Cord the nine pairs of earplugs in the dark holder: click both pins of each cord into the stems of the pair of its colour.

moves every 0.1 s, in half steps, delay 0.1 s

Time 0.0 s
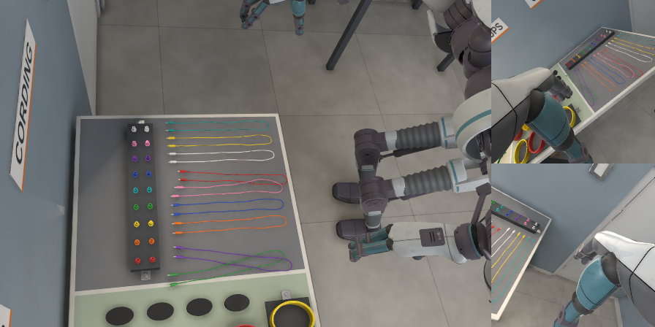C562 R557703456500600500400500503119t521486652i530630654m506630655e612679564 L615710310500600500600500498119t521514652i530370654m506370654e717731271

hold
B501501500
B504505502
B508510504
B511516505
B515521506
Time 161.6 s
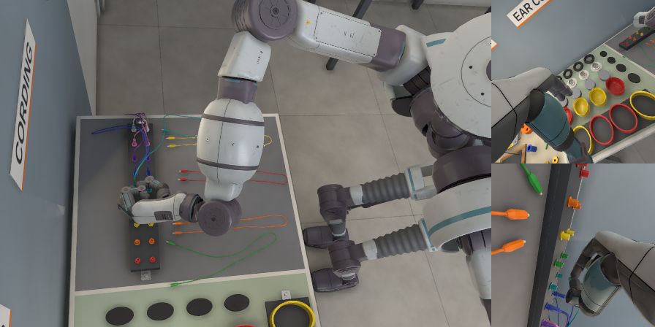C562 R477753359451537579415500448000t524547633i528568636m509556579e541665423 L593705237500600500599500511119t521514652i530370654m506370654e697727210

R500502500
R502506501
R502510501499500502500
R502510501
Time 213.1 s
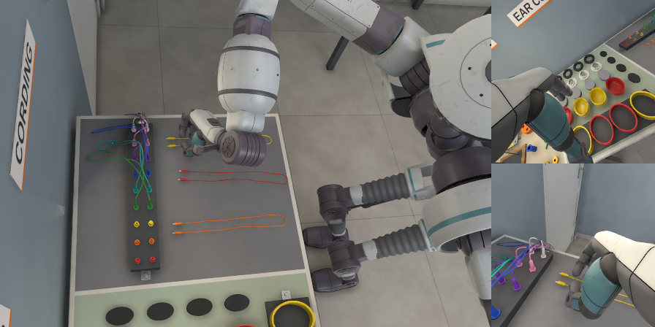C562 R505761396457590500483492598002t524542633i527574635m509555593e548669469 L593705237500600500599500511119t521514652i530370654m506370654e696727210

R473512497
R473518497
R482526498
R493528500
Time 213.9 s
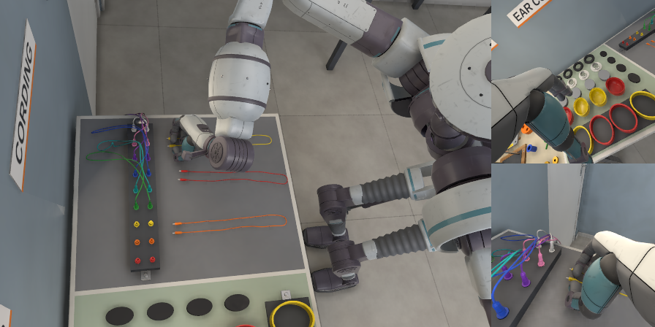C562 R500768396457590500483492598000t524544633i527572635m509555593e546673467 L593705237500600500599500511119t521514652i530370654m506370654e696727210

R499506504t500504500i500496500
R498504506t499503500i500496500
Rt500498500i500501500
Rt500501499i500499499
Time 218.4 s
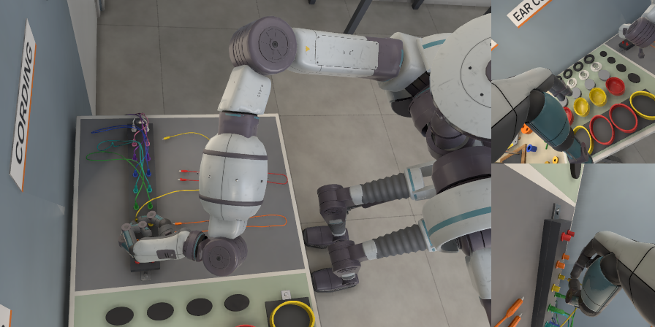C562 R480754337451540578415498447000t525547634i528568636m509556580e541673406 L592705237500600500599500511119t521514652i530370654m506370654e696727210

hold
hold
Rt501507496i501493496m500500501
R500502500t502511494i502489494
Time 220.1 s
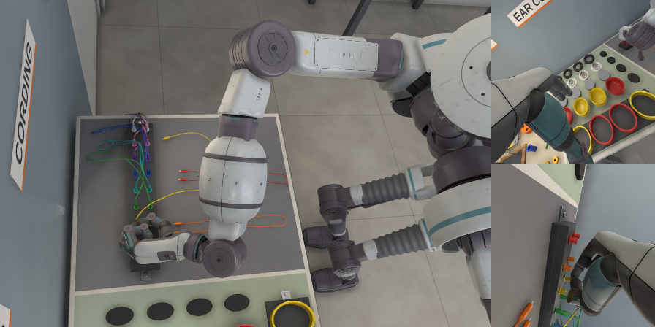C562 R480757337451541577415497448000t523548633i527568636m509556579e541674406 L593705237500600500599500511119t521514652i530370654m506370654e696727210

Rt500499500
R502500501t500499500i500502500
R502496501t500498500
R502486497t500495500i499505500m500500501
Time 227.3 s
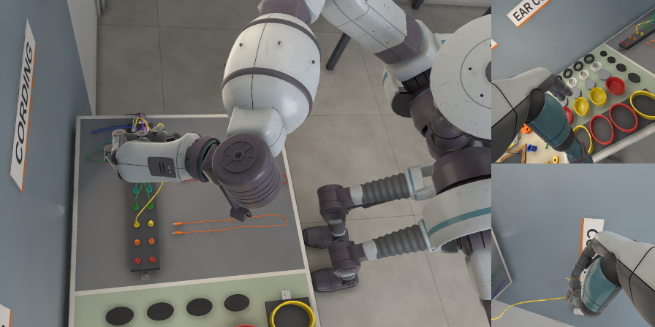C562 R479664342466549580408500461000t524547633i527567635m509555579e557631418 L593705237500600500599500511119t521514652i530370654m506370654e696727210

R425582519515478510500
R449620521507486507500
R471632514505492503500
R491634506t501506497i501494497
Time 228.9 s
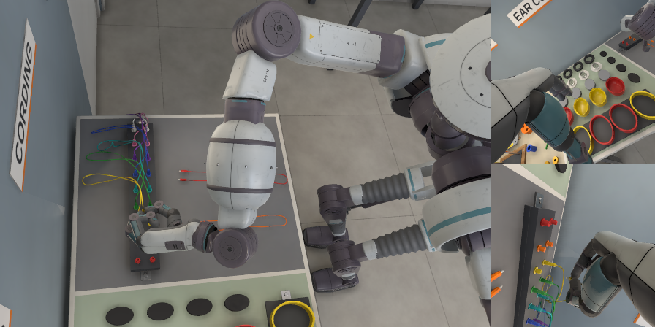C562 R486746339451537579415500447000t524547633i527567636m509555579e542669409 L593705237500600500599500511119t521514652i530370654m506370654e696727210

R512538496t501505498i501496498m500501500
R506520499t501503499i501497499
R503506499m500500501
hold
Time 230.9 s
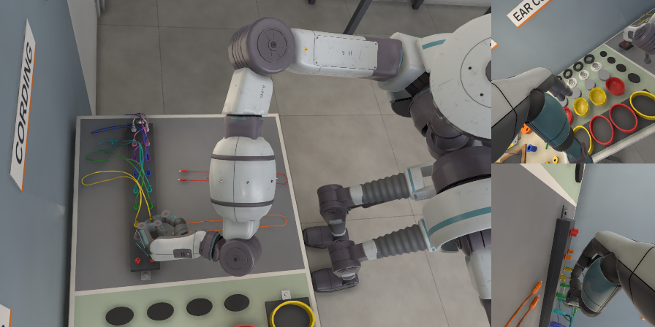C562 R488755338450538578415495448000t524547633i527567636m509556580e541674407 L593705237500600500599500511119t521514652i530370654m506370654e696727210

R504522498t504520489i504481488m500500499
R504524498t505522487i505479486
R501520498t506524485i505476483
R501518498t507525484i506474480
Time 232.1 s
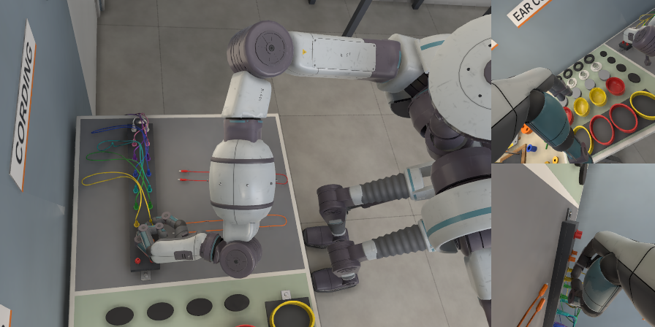C562 R489757338450538578415495448000t521548633i527569637m509556579e541676407 L593705237500600500599500511119t521514652i530370654m506370654e696728210

R503484495t500495500i499506500m500500501
R508472488498502499500t501495500i498507499m500499506
R513462485491512496500t502497500i499505498m500498509
R514462486481526492500i500501499m500498509
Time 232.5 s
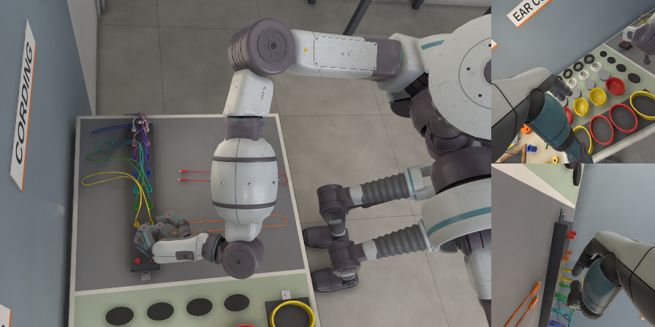C562 R491752336453540578413495451002t522543633i526576636m509555584e541673406 L593705237500600500599500511119t521514652i530370654m506370654e696728210

R516474491468540486500t502499500m500500507
R514492500458552487500i500499500m500501505e495524504
R516500506450560488500m500500503e498504506
R517500507447562493500m500500502e504470501
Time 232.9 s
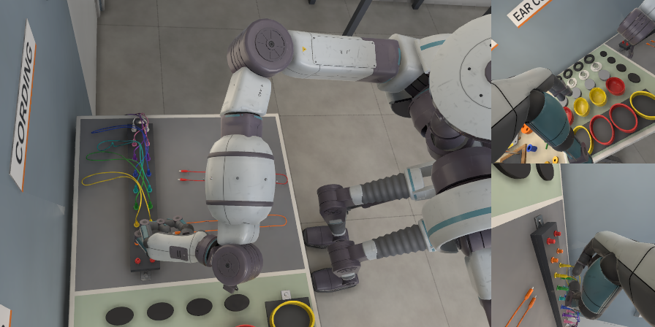C562 R495750335484565574401494485002t524542633i527575636m509554592e541676407 L592705237500600500599500511119t521514652i530370654m506370654e696727210

R520500506444564501500e508458510
R523498506444564508500e503468524
R526504508445564514500e502472530
R525506509449564519500e500480536
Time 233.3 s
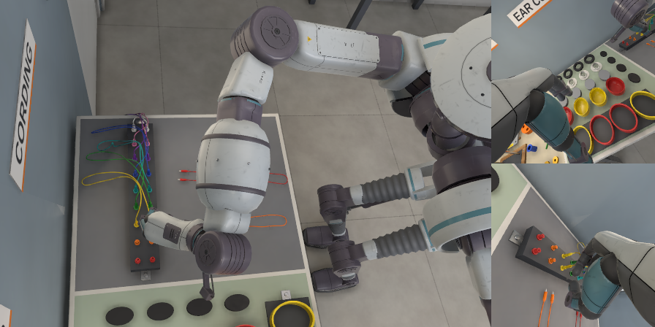C562 R502752335508590543406493533002t524542633i527575636m509554592e541669411 L593705237500600500599500511119t521514652i530370654m506370654e696728210

R526502508451564527500
R530504506454564532500e497498534
R532508507460566538500e503484514
R531510504465564542500
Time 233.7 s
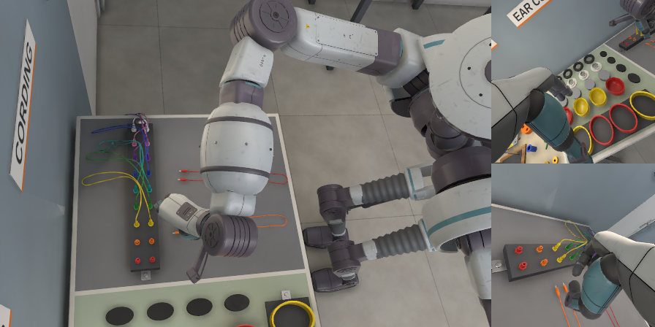C562 R507753335498600508433492574002t524542633i527575636m509554592e541666418 L592705237500600500599500511119t521514652i530370654m506370654e696727210

R532514500471560543500e505488482
R527516499478556543500e510480461
R524516497486548539500
R521520497490540532500
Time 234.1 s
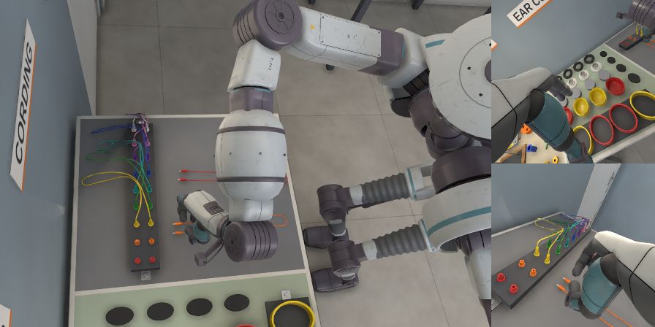C562 R512756335469595498470492595002t524542633i527575636m509554592e542664412 L593705237500600500599500511119t521514652i530370654m506370654e696727210

R513526499494528523500
R507526500497518515500
R503518499
hold
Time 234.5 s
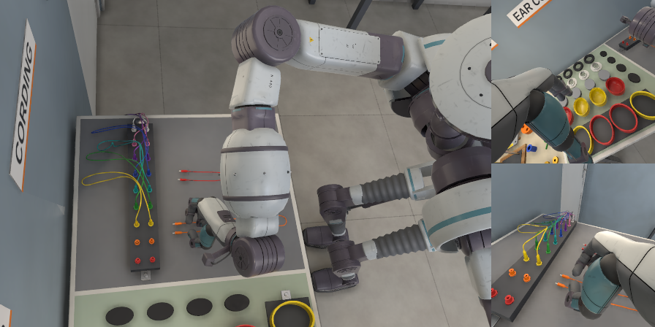C562 R513760335457590500485492599002t524542633i527575636m509554592e542669407 L592705237500600500599500511119t521514652i530370654m506370654e696727210

hold
hold
R489502498500502500500
R481504497500504500500
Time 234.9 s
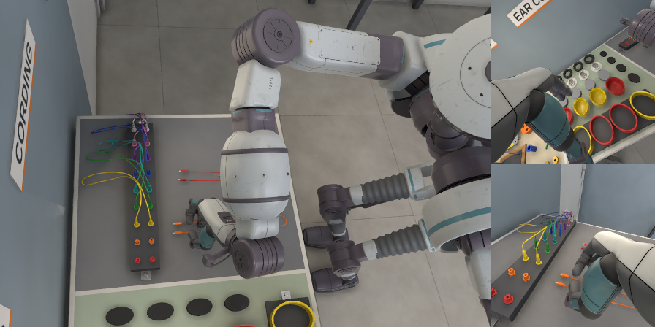C562 R513760334457590501486492599002t524542633i527575636m509554592e542669407 L593705237500600500599500511119t521514652i530370654m506370654e696727210

R474512495500506500500
R476518493
R483526496500502500500
R493528500
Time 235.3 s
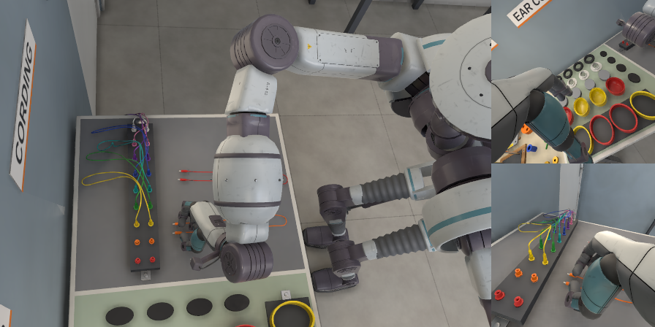C562 R508764333457590502488492599002t524542633i527575636m509554592e542672405 L592705237500600500599500511119t521514652i530370654m506370654e696727210

R497524501
R500516500t500501501i500498500
R502510501t500504501i501495500
R501504503
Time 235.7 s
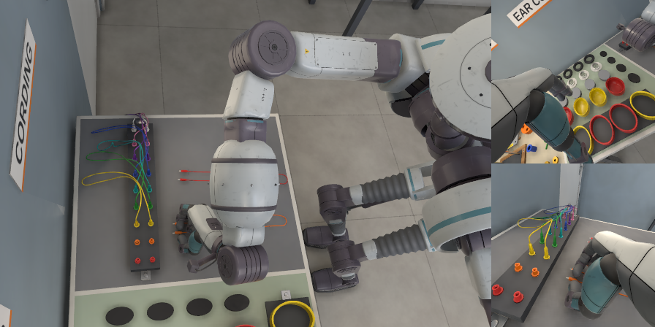C562 R508768334457590502489492599000t524543633i527573635m509554592e541674404 L593705237500600500599500511119t521514652i530370654m506370654e696727210

R499504504t500504500i501495500
Rt499504500i500495500
Ri500495500
R499502502t500499500i499500500
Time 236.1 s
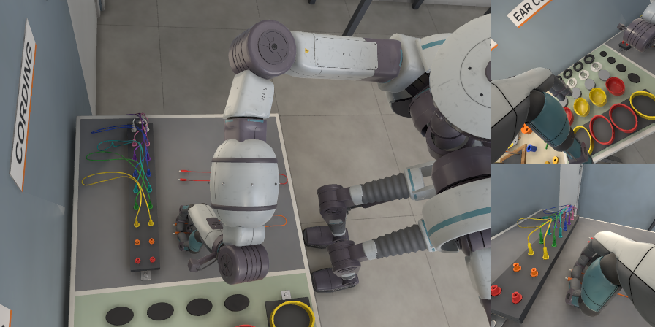C562 R508768334457590502489492599000t524547634i527568636m509554592e541674405 L593705237500600500599500511119t521514652i530370654m506370654e696727210

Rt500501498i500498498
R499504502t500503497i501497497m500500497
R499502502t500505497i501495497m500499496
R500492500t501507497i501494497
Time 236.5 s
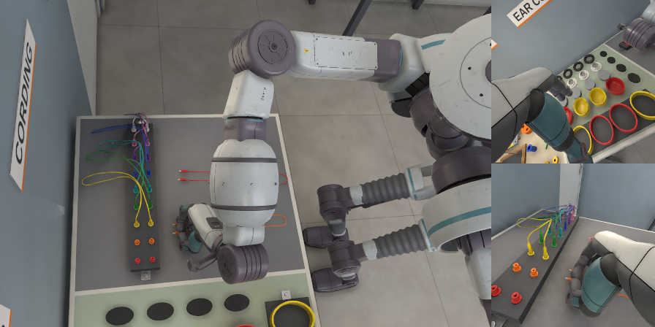C562 R508768334457590502489492599000t524546633i528567635m509554590e541674405 L593705237500600500599500511119t521514652i530370654m506370654e696727210

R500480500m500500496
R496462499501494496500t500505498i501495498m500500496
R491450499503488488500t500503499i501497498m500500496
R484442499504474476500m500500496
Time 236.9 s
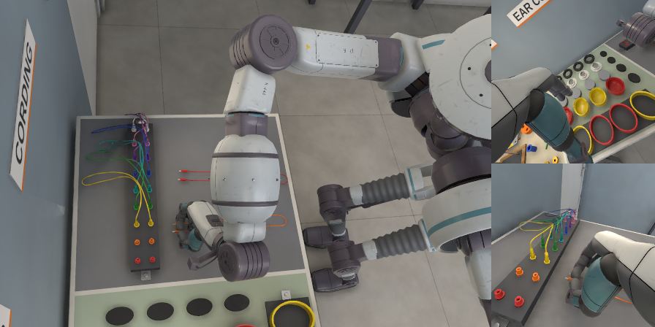C562 R507761334460592501484492598000t524547633i528567635m509554585e542670407 L592705237500600500599500511119t521514652i530370654m506370654e696727210

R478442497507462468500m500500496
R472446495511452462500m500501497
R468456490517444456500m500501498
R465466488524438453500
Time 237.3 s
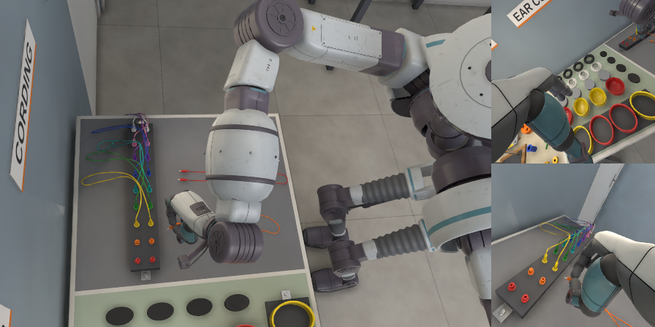C562 R503750333486599501451493587000t524547633i528567635m509554581e543663414 L593705237500600500599500511119t521514652i530370654m506370654e696727210

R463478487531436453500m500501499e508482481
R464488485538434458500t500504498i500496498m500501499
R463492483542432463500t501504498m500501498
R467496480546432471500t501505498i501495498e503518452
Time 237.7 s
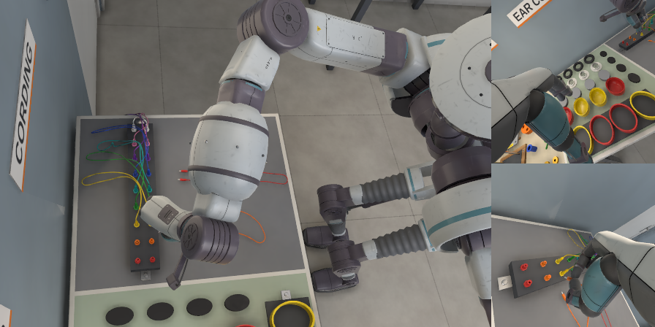C562 R496747331512596527416496553000t524547633i527567635m509556580e544660407 L592705237500600500599500511119t521514652i530370654m506370654e696727210

R469500482551432479500t501506497i501494497e493550459
R472506481553432485500t501507497e488570468
R473508482555432489500i501493496e488578478
R475506483555432496500e488572489
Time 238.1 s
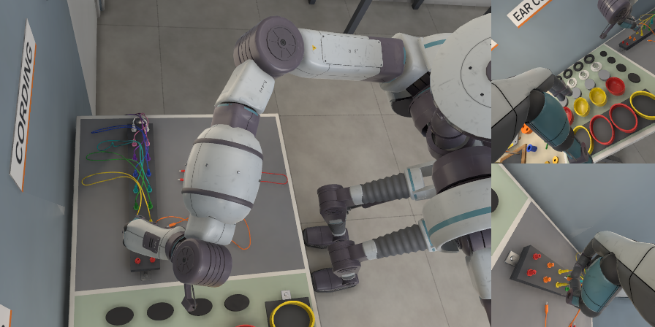C562 R489746329502577564400498506000t524547633i527567635m509556579e543672400 L592705237500600500599500511119t521514652i530370654m506370654e696727210

R478506483554434502500e489566502
R483504486549438509500e489558509
R486508488543446512500e489552519
R488518492534454513500e492532519
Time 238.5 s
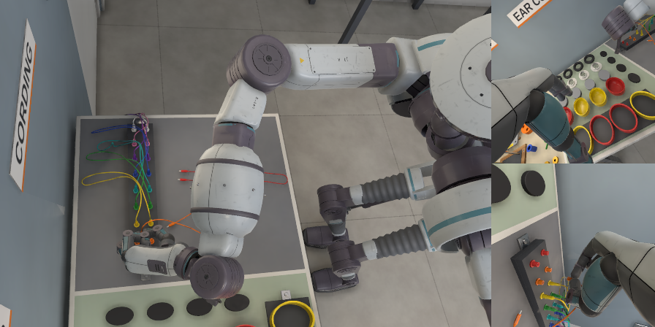C562 R483745327465547581408500460000t524547633i527567635m509556579e541684402 L593705237500600500599500511119t521514652i530370654m506370654e696727210

R490530493525464512500e496518514
R495536497516478508500
R499536497t501505498i501495498e498528503
R501524498t501503499i501497499e498528503
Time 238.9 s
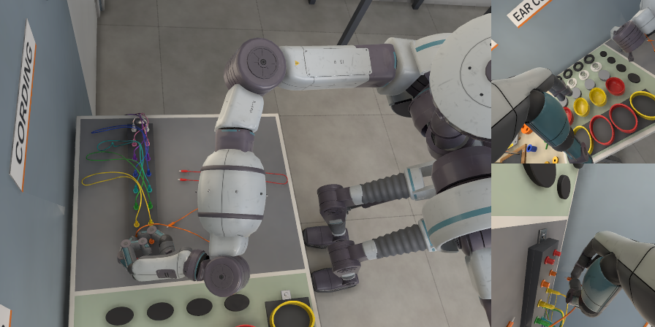C562 R481751326452537579415500448000t524547633i527567635m509556579e540689403 L593705237500600500599500511119t521514652i530370654m506370654e696727210

hold
Rm500500501
Ri500497498
hold
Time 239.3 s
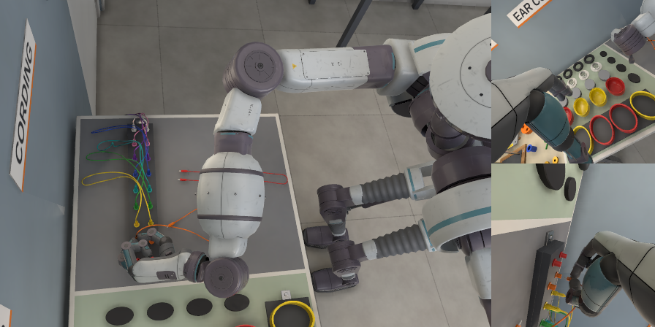C562 R481752326452538579415500448000t524547633i528567636m509556580e540691403 L593705237500600500599500511119t521514652i530370654m506370654e696727210

R500504500499500502500
R500508500
R502510501
R502508501
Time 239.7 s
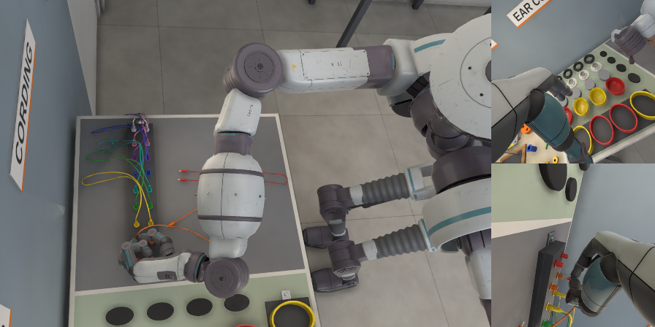C562 R482754326452538579415499448000t524547633i527567636m509556580e540691403 L592705237500600500599500511119t521514652i530370654m506370654e696727210

hold
Rm500499501
Rt501504498i501496498m500499500
Rt501505497i501495497m500500499
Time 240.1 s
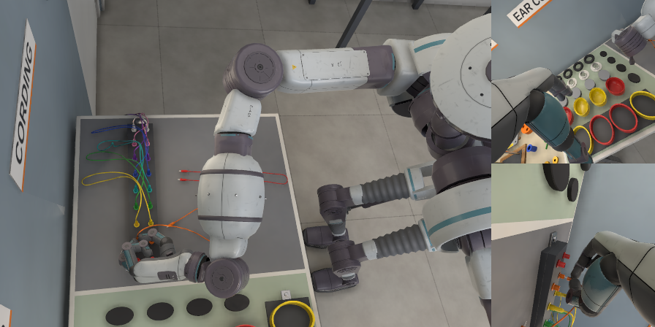C562 R482754326452538579415499448000t524547633i527567636m509555580e540691403 L593705237500600500599500511119t521514652i530370654m506370654e696727210

Rt501508496i501493496m500500499
Rt502515492i503486491m500500501
R500502500t504524486i505478485
R500504500t505527483i506475482
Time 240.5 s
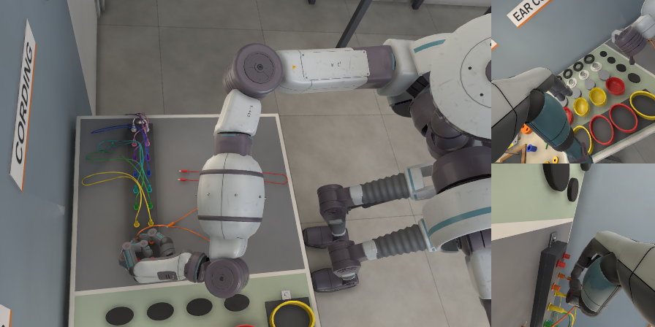C562 R482754326452538579415499448000t524547633i527567636m509555580e540691403 L593705237500600500599500511119t521514652i530370654m506370654e696727210

R501508498i506474481m500501499
R501514498t505527482
R501518498
R504524498500498500500i507473479m500500499e499522502
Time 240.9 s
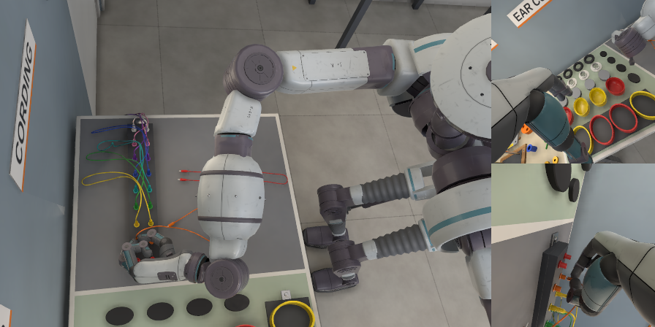C562 R482755326452538579414499448000t523549633i527568637m509556580e540692403 L593705237500600500599500511119t521514652i530370654m506370654e696727210

R504526498e498532506
R504522498
hold
hold
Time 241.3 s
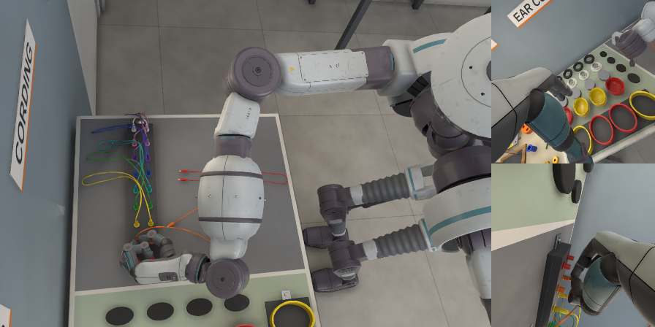C562 R482756326451538579415498448000t521549633i527568637m509556579e540695404 L593705237499600500599501511119t521514652i530370654m506370654e696727210

R500510500t506521487i505477484
R500502500t502508496i502490495
R500500500t500499500i500501500
hold
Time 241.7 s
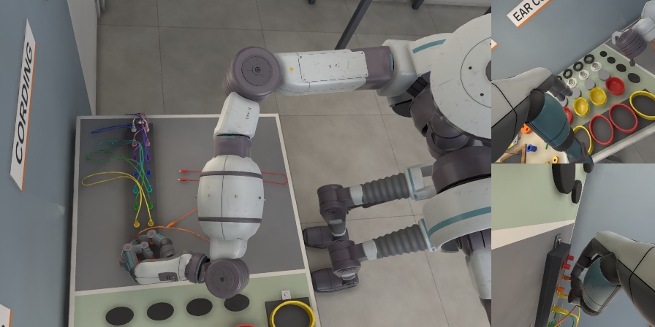C562 R482756326451538578415499447000t521549633i527568637m509556579e539695404 L592705237500600500599500511119t521514652i530370654m506370654e696727210

R502500501t500499500
R502496501t500499500i500502500
R503484495t500497500i500503500
R507472490498504499500t501494500i499508499m500499503
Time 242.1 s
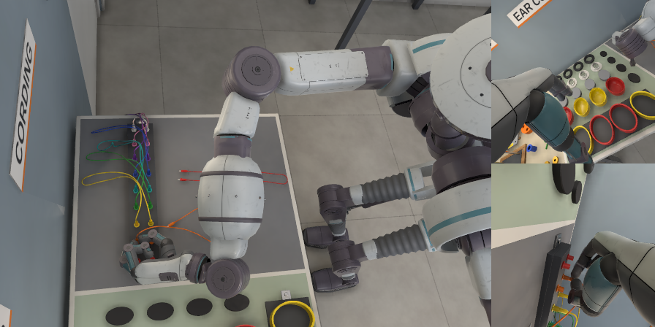C562 R482755326451538579415499447000t521547633i527570637m509556579e540694404 L592705237500600500599500511119t521514652i530370654m506370654e696727210

R514464490487512494500t502495500i499505499m500499508
R518466498477524487500m500498509
R518480512463536483500i500499499m500499509e499488509
R518494524452544482500t501500500m500500506e498466518
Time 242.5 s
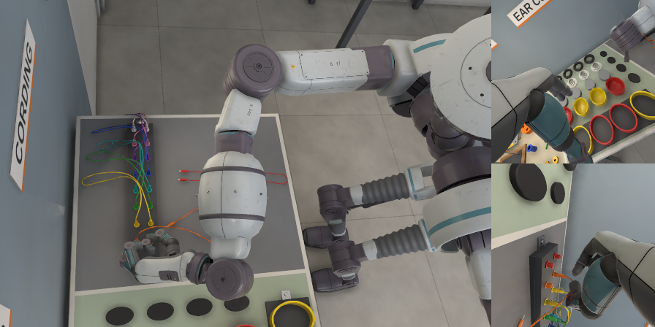C562 R487750325467553578408499461002t523542633i526575636m509554588e540692404 L593705237500600500599500511119t521514652i530370654m506370654e696727210

R519498532443552484500t501500500m500501504e497450534
R524502536440556486500t501502500i500498500m500501503e494464552
R526502537435556493500t500505500i500495500e493472572
R528502538435556500500e491494588
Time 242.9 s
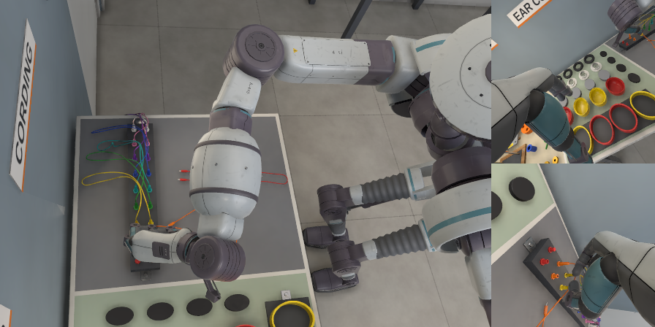C562 R493751331498584554400498499000t524544633i527573635m509555593e538684414 L593705237500600500599500511119t521514652i530370654m506370654e696727210

R529504539435558507500t500504500i501495500e495494598
R532508538437558511500t500503500i500495500e499496595
R534508539439558519500t500503500i500495500e503488596
R535512538443556524500t500504500i501495500e504510592
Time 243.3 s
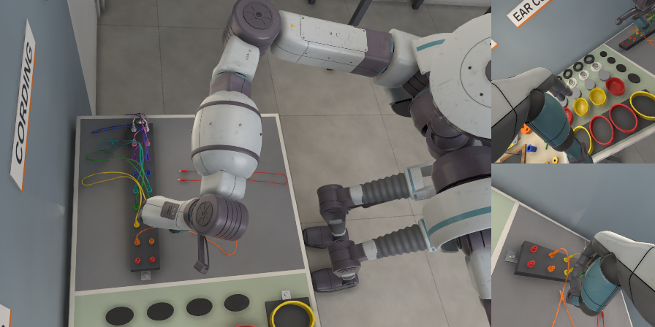C562 R499753337503599510408498540000t524548633i527567636m509555593e538683434 L592705237500600500599500511119t521514652i530370654m506370654e696727210

R534516535448552528500t501502499i501497499m500500499e504532577
R533518529454548529500t501506497i501494497m500499496e504544555
R528520523462542528500t500502498i500497498e503530538
R524522518472536524500t500502499m500500496e502502511
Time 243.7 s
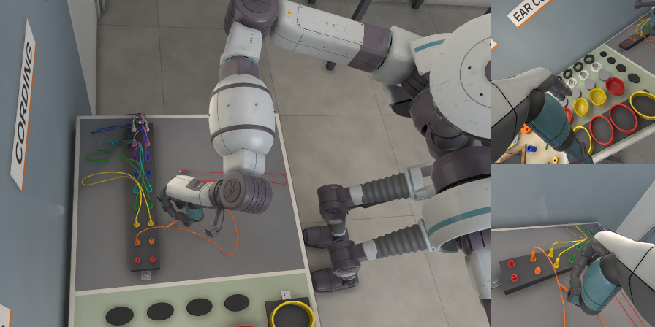C562 R505756342480596479428500569000t524550633i528565636m509554590e539689447 L592705237500600500599500511119t521514652i530370654m506370654e696727210

R517526511482526519500m500500496e499498497
R509526504489516512500m500500496e498508492
R505522503t501502499i501499499m500500497
R499506502499502502500
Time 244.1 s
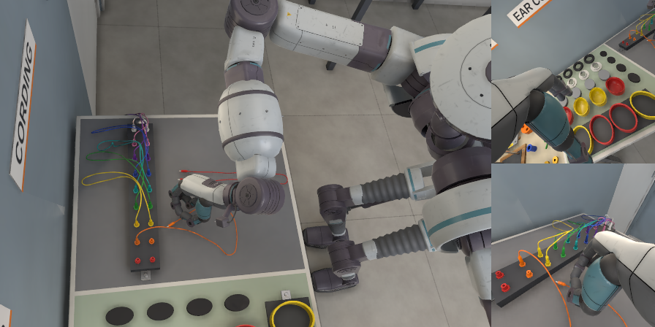C562 R507761343467591473437501578000t524549633i528565636m509554586e539690447 L593705237500600500599500511119t521514652i530370654m506370654e696727210

Rt500501499
Rt500501499
R499500497
R493502493500502500500
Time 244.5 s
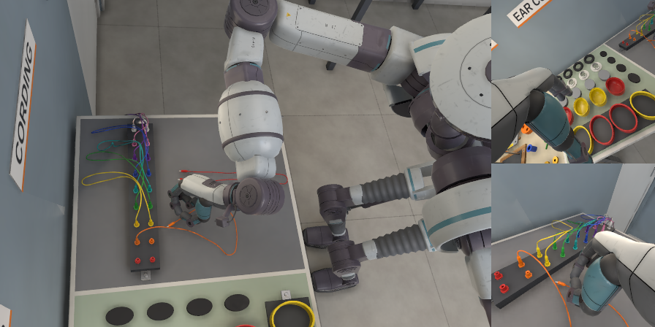C562 R507761343467590473437500578000t524549633i529566635m509554585e539690447 L593705237500600500599500511119t521514652i530370654m506370654e696727210

R483506489500504500500
R477512484500506500500
R478516483500506500500
R486520488
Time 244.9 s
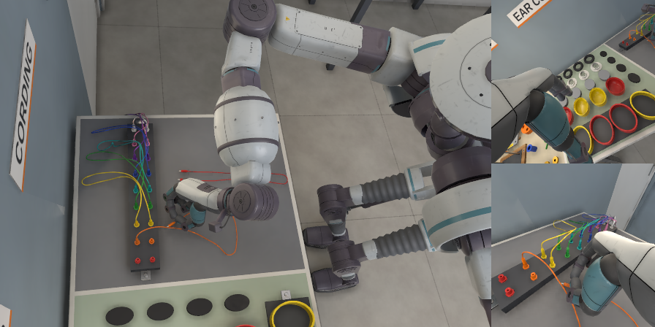C562 R503763341466591474440500580000t524549633i529566635m509554585e538692443 L592705237500600500599500511119t521514652i530370654m506370654e696727210

R495520497500502500500
R500512500t500499500i499501500m500500502
Rt500496500i499506500m500500505
R500500500t500493500i499509500m500500507
